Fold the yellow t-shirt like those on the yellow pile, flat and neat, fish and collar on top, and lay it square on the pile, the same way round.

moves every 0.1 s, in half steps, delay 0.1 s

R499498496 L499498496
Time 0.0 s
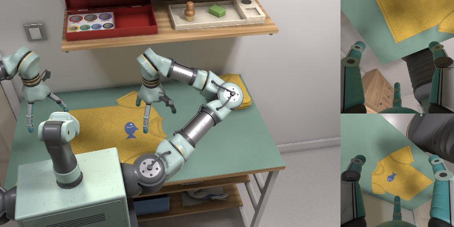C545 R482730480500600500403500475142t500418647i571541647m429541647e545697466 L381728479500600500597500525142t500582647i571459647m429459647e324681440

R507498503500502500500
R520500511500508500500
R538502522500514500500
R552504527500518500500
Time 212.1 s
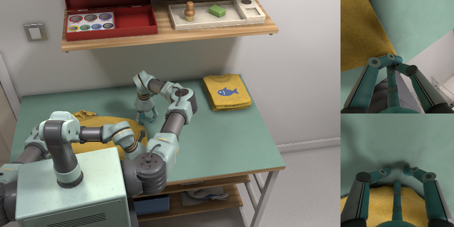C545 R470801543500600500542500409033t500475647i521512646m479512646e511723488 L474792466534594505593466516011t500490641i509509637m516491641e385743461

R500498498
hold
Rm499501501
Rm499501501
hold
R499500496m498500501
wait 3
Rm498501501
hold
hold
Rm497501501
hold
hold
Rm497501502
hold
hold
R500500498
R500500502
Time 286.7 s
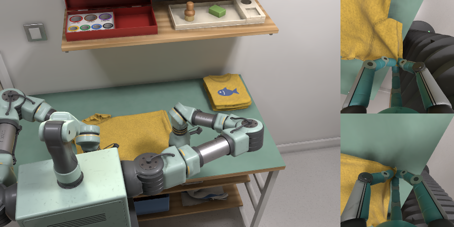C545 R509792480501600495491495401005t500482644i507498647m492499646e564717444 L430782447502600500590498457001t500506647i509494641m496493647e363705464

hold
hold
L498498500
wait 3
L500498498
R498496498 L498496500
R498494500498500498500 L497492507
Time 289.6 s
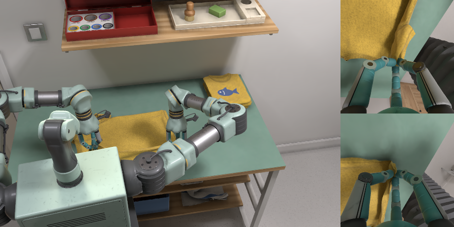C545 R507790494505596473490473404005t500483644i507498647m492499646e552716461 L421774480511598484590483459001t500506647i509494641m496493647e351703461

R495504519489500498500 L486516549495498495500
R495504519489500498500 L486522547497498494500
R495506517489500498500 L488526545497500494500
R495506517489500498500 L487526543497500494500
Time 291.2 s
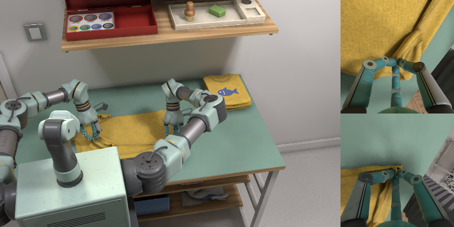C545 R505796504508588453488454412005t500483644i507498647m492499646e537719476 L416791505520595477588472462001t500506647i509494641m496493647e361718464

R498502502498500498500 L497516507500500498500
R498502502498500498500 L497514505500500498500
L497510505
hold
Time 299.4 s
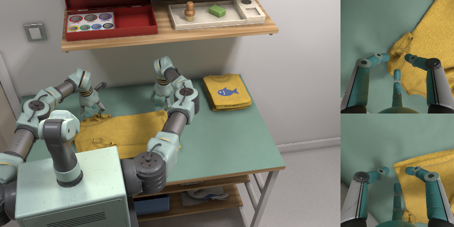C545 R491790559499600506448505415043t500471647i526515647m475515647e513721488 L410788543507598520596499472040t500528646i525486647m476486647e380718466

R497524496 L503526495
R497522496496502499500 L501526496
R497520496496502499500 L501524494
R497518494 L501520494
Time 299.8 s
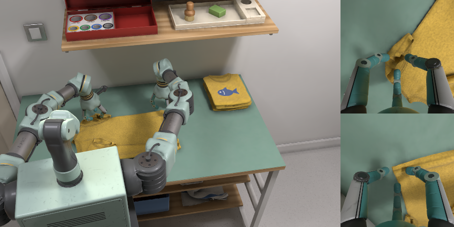C545 R491795559500600503446502416043t500471647i526515647m475515647e508724489 L411794544509598520596498472040t500528646i525486647m476486647e383723465

R497516494498502498500 L499516492
R497510494 L499510492
R499504496
R499500494 L498500490
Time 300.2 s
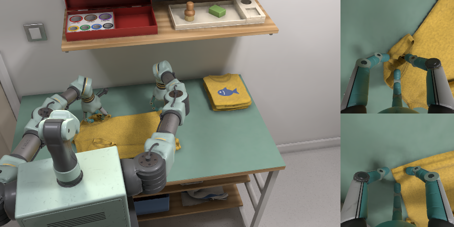C545 R491798559500600501445501416043t500471647i526515647m475515647e504726490 L411798544509598520596497472040t500528646i525486647m476486647e387726465

R499498494500500500500
hold
hold
L496496491
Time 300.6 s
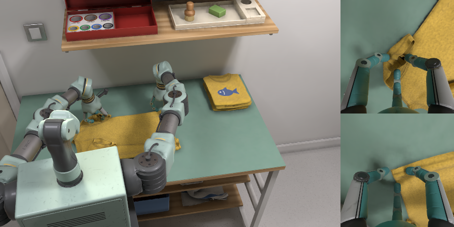C545 R491799559500600501445501417043t500471647i526515647m475515647e504726490 L411798544509598520596498472040t500528646i525486647m476486647e388727465

hold
hold
hold
hold
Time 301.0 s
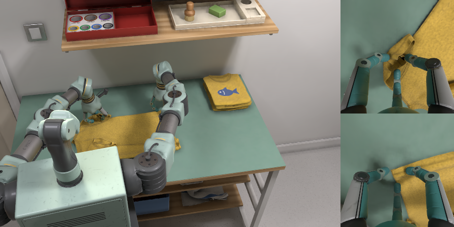C545 R491799559500600500445501417043t500471647i526515647m475515647e504726490 L411798544509598520596498472040t500528646i525486647m476486647e389727464

hold
R499494492
R498494490
hold
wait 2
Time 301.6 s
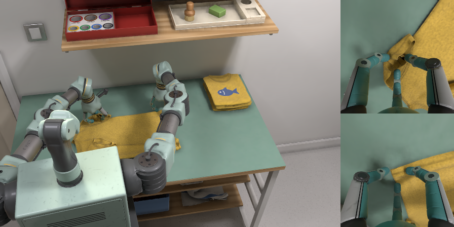C545 R491799559500600500445501417043t500471647i526515647m475515647e505726490 L411798545508598520596498472040t500528646i525486647m476486647e389727464

Lt500498500i498501500m502501500
Lt500496500i496502500m504503500
Lt500496500i496502500m504503500
Lt500496500i496503500m504503500
Lt500496500i496503500m505502500
Lt500496500i496503500m505502500
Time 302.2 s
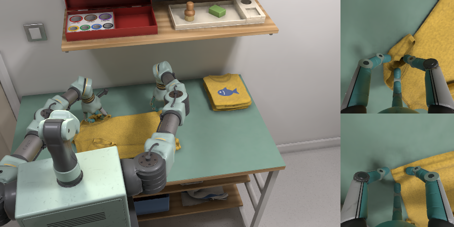C545 R491799559500600500445501417043t500471647i526515647m475515647e505726490 L411798545508598520596498472031t500523646i521488647m480488647e389727464

Lt500496500i495502500m505502500
Lt500496500i495502500m505503500
Lt500496501i495502500m505503500
Lt500496501i495503500m505503500
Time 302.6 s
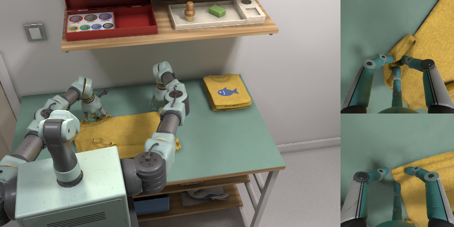C545 R491799559500600500445501417043t500471647i526515647m475515647e505726490 L411798545508598520596498472020t500518646i516491647m485491647e389727464

Lt500495500i495503500m505503500
Lt500494500i495503500m505503500
Lt500494499i495503499m505503499
Lt500494499i494503499m506504499
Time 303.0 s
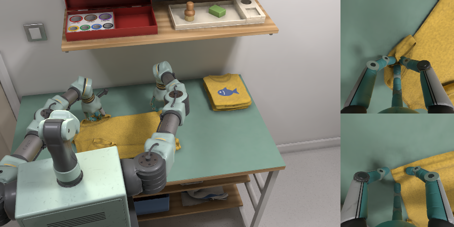C545 R491799559500600500445501417043t500471647i526515647m475515647e505726490 L411798545508598520596498472008t500513647i511494647m490494647e389727464

Lt500494499i494503499m506504499
Li494503499m507504499
Lt500497499i493504498m503502498
Lt500490495i486508492m514508491
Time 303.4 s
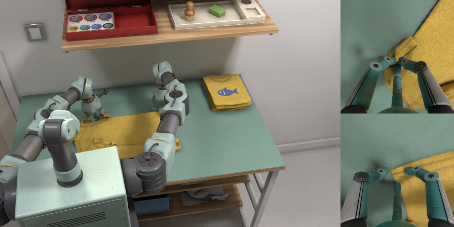C545 R491799559500600500445501417043t500471647i526515647m475515647e505726490 L411798545508598520596498472003t500510648i509495649m491495649e389727464

Lt500480488i475514481m526515480
Lt500472481i466519469m535520469
Lm535520469
R499496492 Li467519470
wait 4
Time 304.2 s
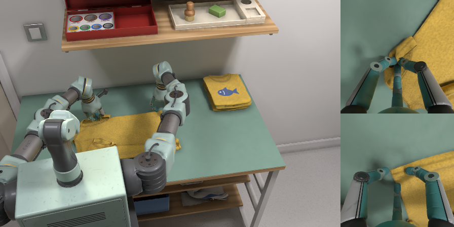C545 R491799558500600500445501417043t500471647i526515647m475515647e505726490 L411798545508598520596498472001t500509647i507496648m492496648e389727464

R499496492
hold
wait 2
R499496492
hold
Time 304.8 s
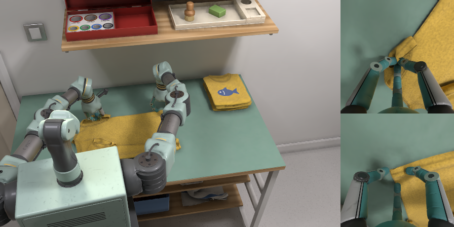C545 R491799558500600500445501417043t500471647i526515647m475515647e506726489 L411798545508598520596498472001t500509647i507496648m492496648e389727464

hold
hold
R499496494498500500500
hold
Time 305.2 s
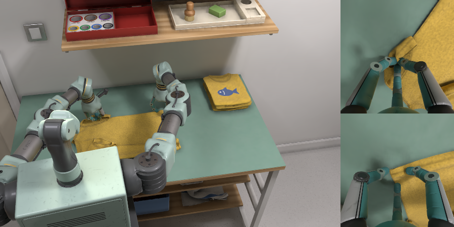C545 R491799558500600501445501417043t500471647i526515647m475515647e506726489 L411798545508598520596498472001t500509647i507496648m492496648e389727464

hold
R499496492
hold
hold
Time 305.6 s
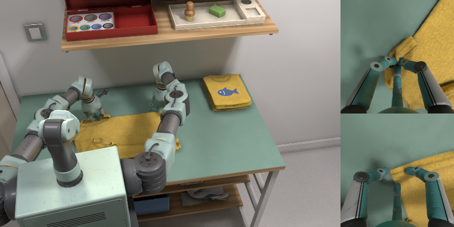C545 R491799558500600499445500416043t500471647i526515647m475515647e505726490 L411798545508598520596498472001t500509647i507496648m492496648e389727464

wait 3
R497498494
R497500494
R499502494
R499502494
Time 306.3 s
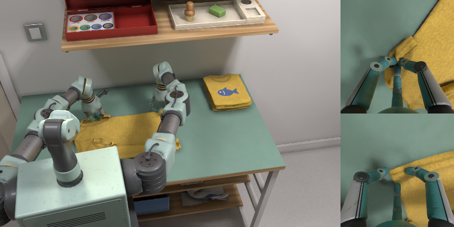C545 R491799558500600499445500417043t500471647i526515647m475515647e505726490 L411798545508598520596498472001t500509647i507496648m492496648e389727464

R499502494
R499504494
R499504494
R499504494
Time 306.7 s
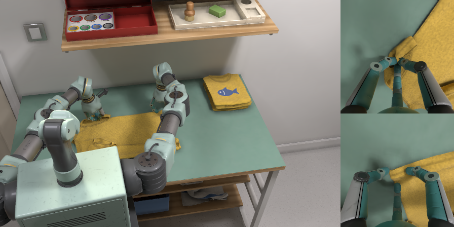C545 R491800558500600499445500417043t500471647i526515647m475515647e505727490 L411798545508598520596498472001t500509647i507496648m492496648e389727464

Ri499499500
hold
hold
hold
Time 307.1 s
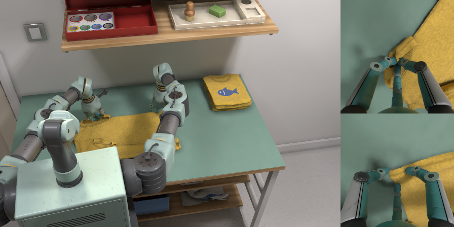C545 R491800558500600499445499417043t500471647i525515647m475515647e505727490 L411798544508597521596498472001t500509647i507496648m492496648e389727464

hold
R499500494i499499500
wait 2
Ri499499500
Rt500506500i496497500m504498500
hold
Rt500506500m505498500
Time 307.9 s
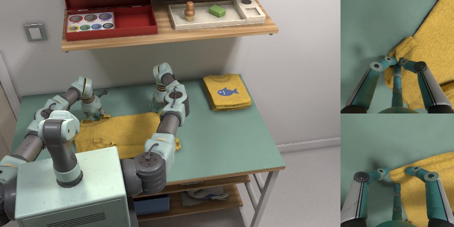C545 R491800558500600499445499417041t500472647i525514647m475514647e505727490 L411798544508598521596498472001t500509647i507496648m492496648e389727464

R499502496t500506500i495498500m505497500
Rt500506500i495498500m505497500
Rt500506500i495497500m505497500
Rt500506500i495497500m505497500
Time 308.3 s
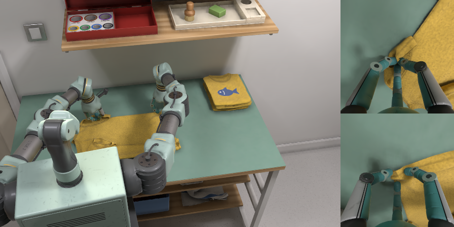C545 R491800558500600499445499417030t500481647i522513647m479512647e504727490 L411798544508597521596498472001t500509647i507496648m492496648e389727464

R499500494t500506500i495497500m505497500
Rt500506499i495497499m506497499
Rt500506499i494497499m506496499
R499502496t500506499i495497499m506497499
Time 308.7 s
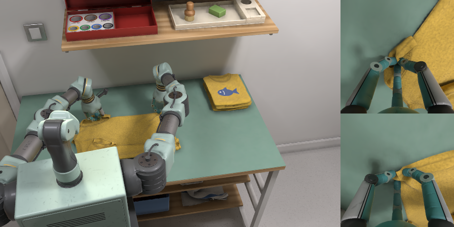C545 R491800558500600499445499417019t500488647i518511647m484509647e505727490 L411798544508597521596498472001t500509647i507496648m492496648e389727464

Rt500505500i495497500m505497500 L498496490
Rt500505500i496497500m505497500
Rt500505500i495497500m501499499
Rt500506500i494497500
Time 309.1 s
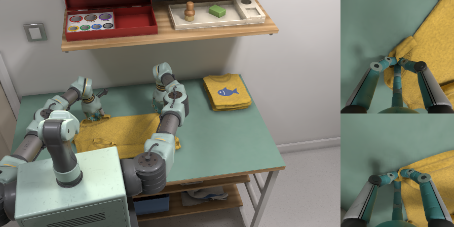C545 R490800558500600499445499416009t500494647i514508647m488508648e504727490 L411798544509598521596498472001t500509647i507496648m492496648e388727464

R501502494t500506499i494496499
Rt500509495i489492494m513492494
R499502494t500519488i477485484m525485485
Rt500527480i468480473m533480474
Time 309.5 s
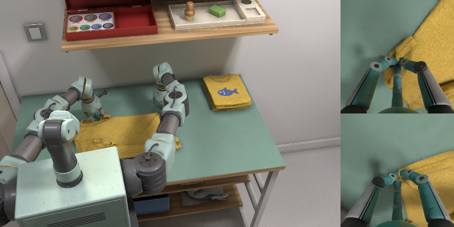C545 R491800558500600499445500417006t500496648i512509648m488508647e505727490 L411798544508597521596498472001t500509647i507496648m492496648e388727464

hold
hold
hold
hold
hold
R499502494
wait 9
R499500494
hold
R499502494
hold
hold
hold
hold
R499500494502500500500 L497490492504500499500
R499498494 L496484491506500499500
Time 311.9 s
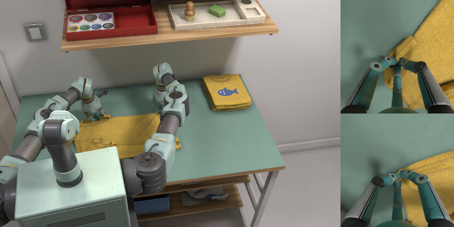C545 R491800558500600500445500417004t500496648i511508647m489507646e505727490 L411798544508597521596498472001t500509647i507496648m492496648e388727464

R499494494504500501500 L494478491508500499500
R499492496506502501500 L495474493508500497500
R501490496508502501500 L495470495512500498500
R501486496508500501500 L495468497514500498500
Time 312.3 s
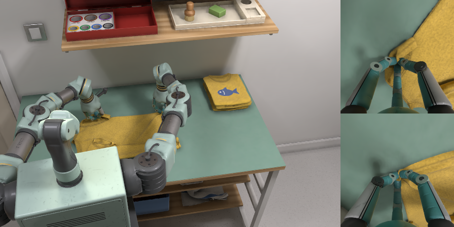C545 R491800558500600501445501417004t500496648i511508647m489507646e508727489 L411796544509597524596498472001t500509647i507496648m492496648e378723466

R501484494509500503500 L494466499514500498500
R499482494509500503500 L492468501514500498500
R499484496509500503500 L495470505514500499500
R499484496508500501500 L495472507516502499500
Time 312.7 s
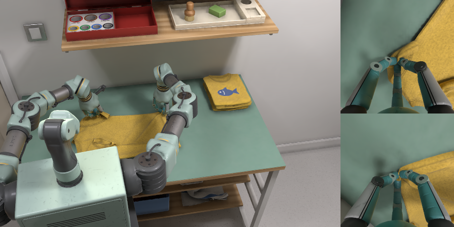C545 R491798558499600506444505417004t500496648i511508647m489507646e513726487 L410790545510594532596499472001t500509647i507496648m492496648e370719466

R501484496508500501500 L494476511516502499500
R499484496508500501500 L493476516516502499500
R499484496509500503500 L493480519516500501500
R499486496509500503500 L492482524516500501500
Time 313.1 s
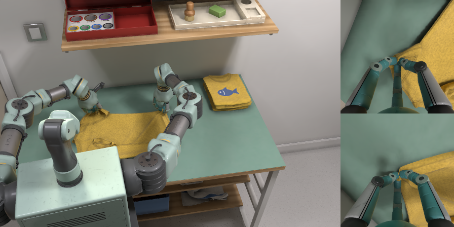C545 R491796558498599511444508417004t500496648i511508647m489507646e518725486 L409786548511591540596502471001t500509647i507496648m492496648e366716465

R502488498 L492486524514500501500
R502488498506500501500 L492488524513500502500
R500490498506500501500 L493490519513500502500
R499490496 L493492516510500500500
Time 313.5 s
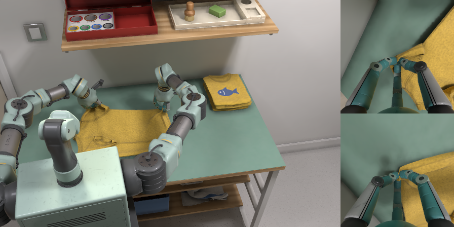C545 R491795558497599515444511418004t500496648i511508647m489507646e521724484 L408784553510587548596505471001t500509647i507496648m492496648e366716465

hold
hold
L498496498
hold
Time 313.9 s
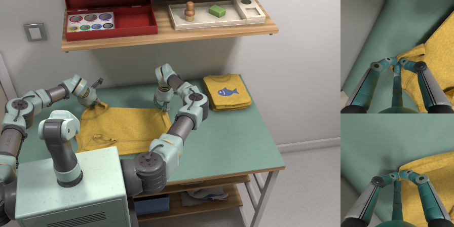C545 R491794558497598517444513418004t500496648i511508647m489507646e522724484 L408783555510585551596507471001t500509647i507496648m492496648e366717465

L499496496
hold
hold
R498496498
hold
